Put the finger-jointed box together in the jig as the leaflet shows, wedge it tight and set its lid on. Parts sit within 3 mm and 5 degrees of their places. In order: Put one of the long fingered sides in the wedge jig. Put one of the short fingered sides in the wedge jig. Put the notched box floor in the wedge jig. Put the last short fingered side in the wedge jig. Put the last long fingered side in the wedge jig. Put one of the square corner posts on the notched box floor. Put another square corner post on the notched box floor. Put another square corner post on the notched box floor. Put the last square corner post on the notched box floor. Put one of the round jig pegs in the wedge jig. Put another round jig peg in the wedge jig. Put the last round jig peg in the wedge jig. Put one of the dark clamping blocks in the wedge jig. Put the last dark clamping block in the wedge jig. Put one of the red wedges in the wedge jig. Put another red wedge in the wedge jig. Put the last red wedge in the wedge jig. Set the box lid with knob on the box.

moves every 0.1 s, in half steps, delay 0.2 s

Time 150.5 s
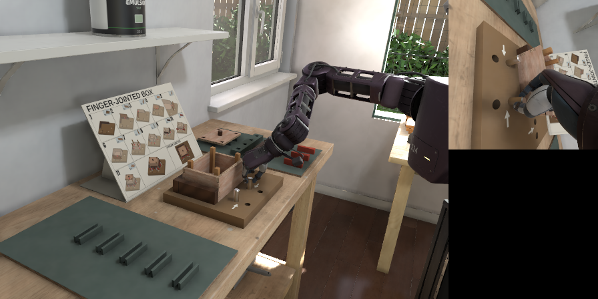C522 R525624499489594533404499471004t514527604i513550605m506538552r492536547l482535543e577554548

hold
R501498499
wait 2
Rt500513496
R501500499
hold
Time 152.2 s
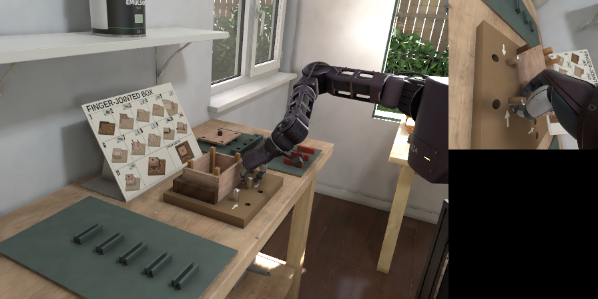C522 R525624499489594533404499471013t513521604i513558605m506536557r492535550l481533545e577554548

R506452497m500500502r500501503l501500503
R510422499r500500502
R515408513496504499500m500500502r500500501l500500501
R521418541489512497500
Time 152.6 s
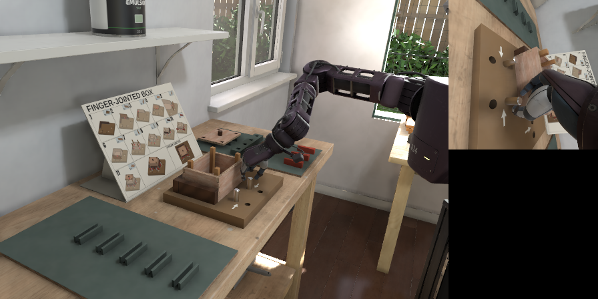C522 R526620499489594533404499471014t513520604i513559605m506536561r492534554l482533549e578552549

R524440574480520497500e580482565
R527462597475524497500e597496568
R530476608473526495500
R530484611473528495500
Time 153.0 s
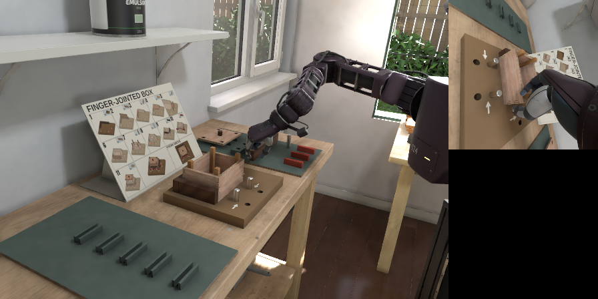C522 R530604509493597525402498480014t513520604i513559605m506536563r492534555l482533550e593546561

R532484614475528497500
R535490614477528497500
R539498609482526498500
R545506607487524498500
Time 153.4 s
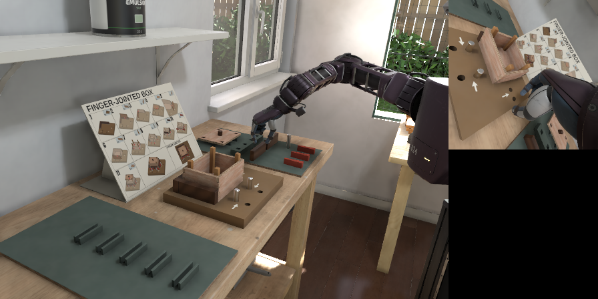C522 R535601528498600510400498496014t513520604i513559605m506536563r492534555l482533550e609550569

R548512604494522500500
R551516601499520499500
R551520601501520499500
R551520601501520499500
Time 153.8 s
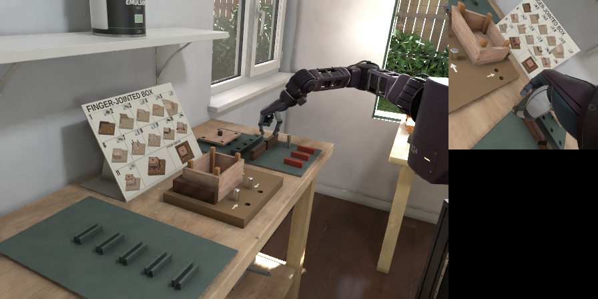C522 R545602551499600500401500514014t513520604i513559605m506536563r492534555l482533550e633558574

R552522603500520500500e565528492
R552520603500520500500
R552520600500520500500
R552522600501520499500
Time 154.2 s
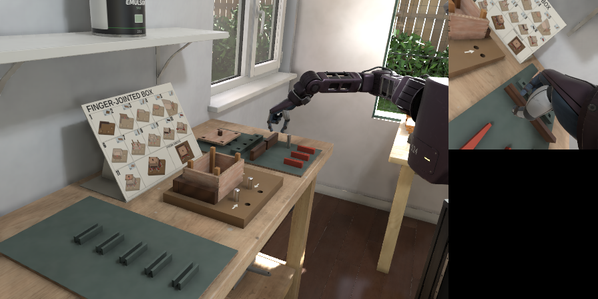C522 R555606571500600499404500527014t513520604i513559605m506536563r492534555l482533550e646563573

R551522598501518499500
R551520598503518500500e528514492
R547518591503518500500
R537514570501514501500
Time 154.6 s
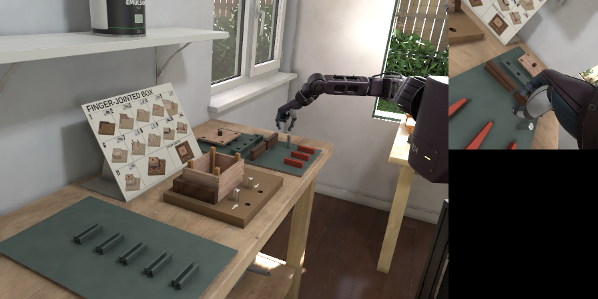C522 R565611591500600499408500539014t513520604i513559605m506536563r492534555l482533550e653565571

R522508543501510499500
R510504519
hold
hold
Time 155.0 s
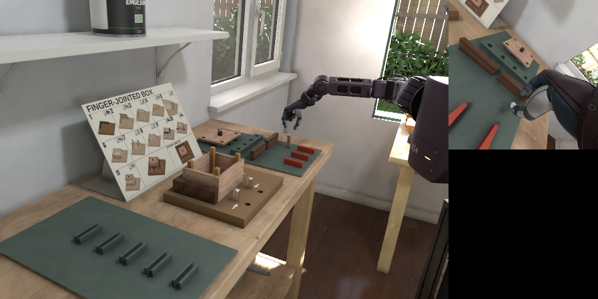C522 R572613604500600500412500547014t513520604i513559605m506536563r492534555l482533550e655565570

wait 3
R497498497
hold
R497498497
hold
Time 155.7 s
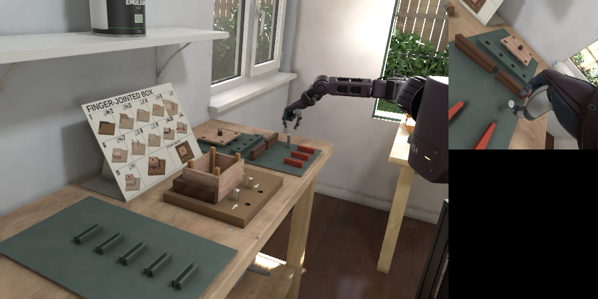C522 R572613604500600500412500547014t513520604i513559605m506536563r492534555l482533550e655565570

hold
R499508496t500497500i500502500
R499520496
R500536497i500502500
R499544499
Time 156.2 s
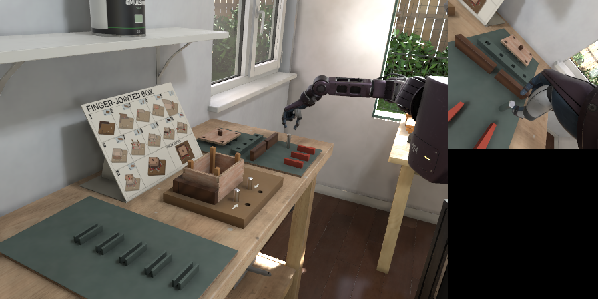C522 R571615604500600500412500547017t513518604i513560605m506536563r492534555l482533550e655565570

R499542499
R499532496e494508500
R500516497
R500506497
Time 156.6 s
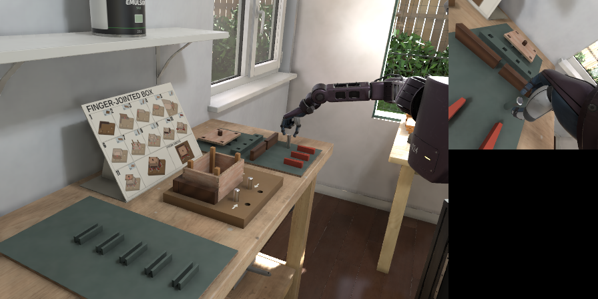C522 R571622604501600500412500547018t513517604i513561605m506536563r492534555l482533550e654565571

hold
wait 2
Rt500505500i500495500
hold
Ri500495500
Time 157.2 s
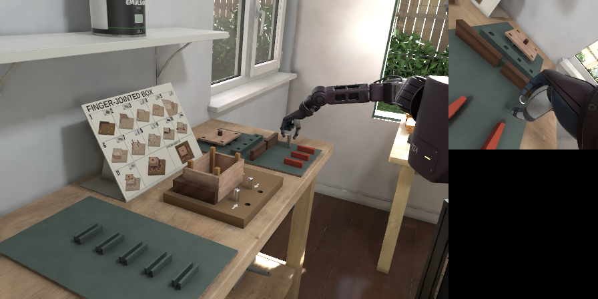C522 R571624604500600500412500547017t513518604i513560605m506536563r492534555l482533550e654566571

Rt500503500i500495500
Rt499503500i500495500
Ri500494500
Rt500503500i501494500
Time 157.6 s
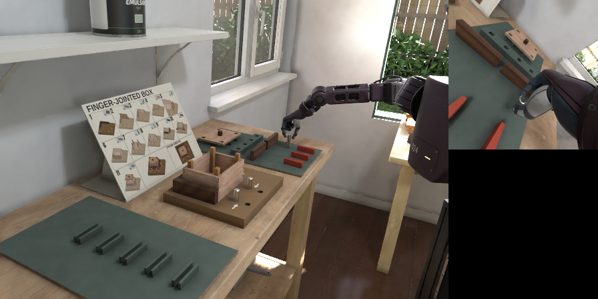C522 R571624604500600500412500547009t513523604i513553606m506536563r492534555l482533550e654566571

Rt500503500i501494500
Rt500501500i500497499
Rt501506498i501493497m500500498r500500499l500500499
Rt501512496i502489495m500500497r500500497l500500498
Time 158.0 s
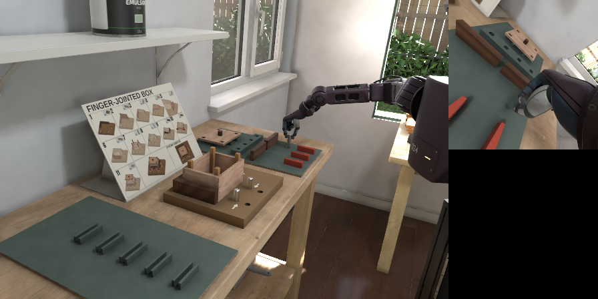C522 R571623604500600500412500547006t512524605i513549606m506536563r492534555l482533550e654566571

Rt501514496i502488495l501500498
R500488497i502487495m500500497l501500498
R500470497t502514496m500500497r500500498l501501498
R497442494r500500498
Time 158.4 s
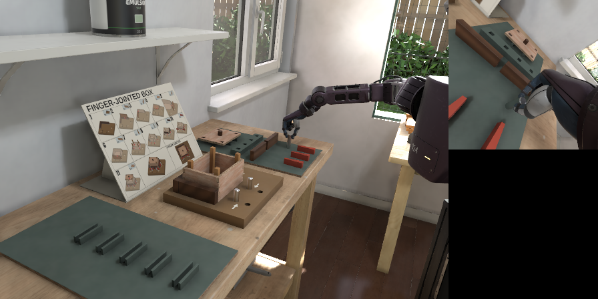C522 R571623604500600500412500547004t512525604i513548605m506537560r492534553l483533548e654566571

R492414489m500500497r500500498l500500498
R476410470r500500498l500500498
R458430446m500500497r500500498e476494507
R439458423r500500498l500500498
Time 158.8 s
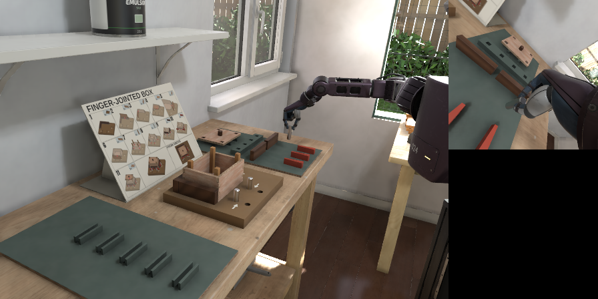C522 R570609602500600500412500547004t512526604i513549605m506537556r492534550l482533545e654564571

R428480411
R424494404m500501498r500501499l500501499
R424500401
R424498401
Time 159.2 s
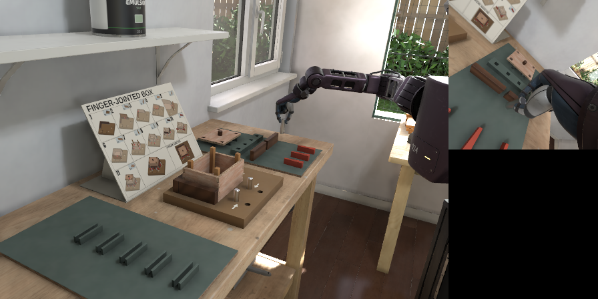C522 R559604588500600500412500547004t512526604i513549605m506537554r492534548l482533544e648563572

R425498400
R425498403i502486495r499501499l500501499
R425498400
R425498403
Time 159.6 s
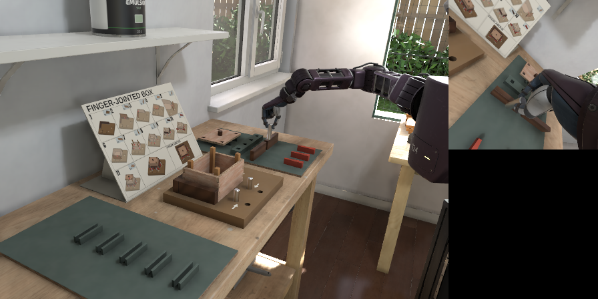C522 R542604567501600500412500547005t512526604i513549605m506538553r492535548l482535543e629556574

R425498403
R425498403e397470466
R426498401
R428500406
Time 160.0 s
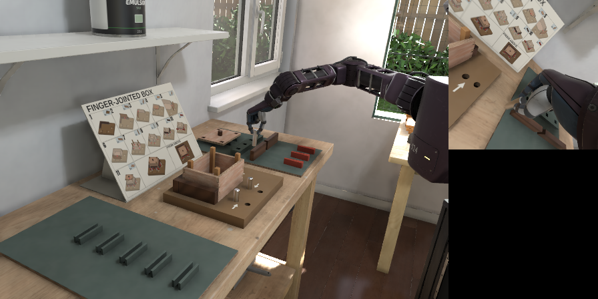C522 R528604549501600500412501547005t512525604i513548605m506538553r491535547l482535543e608550569

R431504408
R444520426
R463542447
R481554471
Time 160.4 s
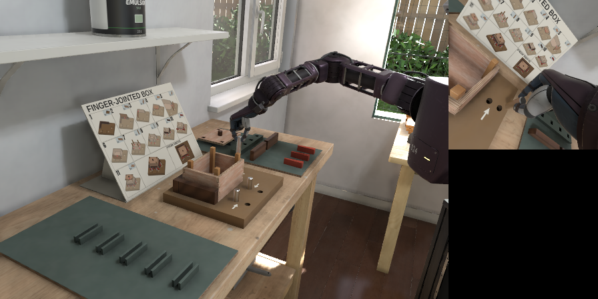C522 R514605532501600500412501547005t513525604i513548605m506538553r491535547l482535543e590548559

R492552486e480518486
R497538491e489510491
hold
R503504497
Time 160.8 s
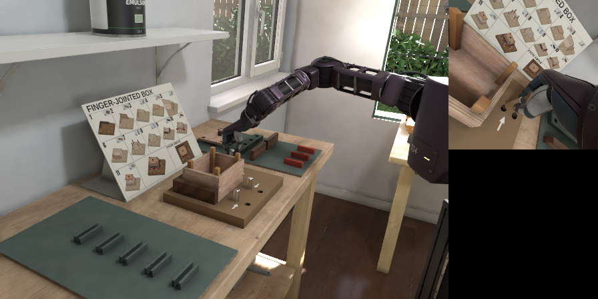C522 R511614528501600500412501547005t513525604i513548605m506538553r491535547l482535543e585551555

hold
hold
hold
hold
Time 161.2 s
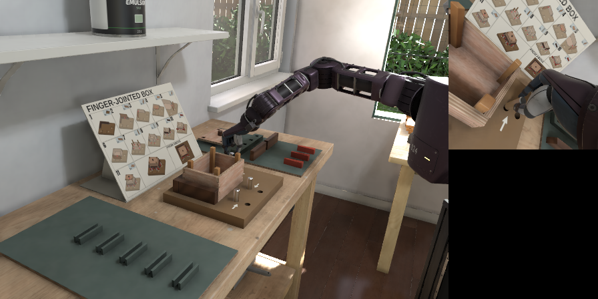C522 R511616528500600500412500547005t513525604i513548605m506538553r491535547l482535543e584551555

hold
R504498499
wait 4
R500502497
R499506499500500497500
R499510499501500496500
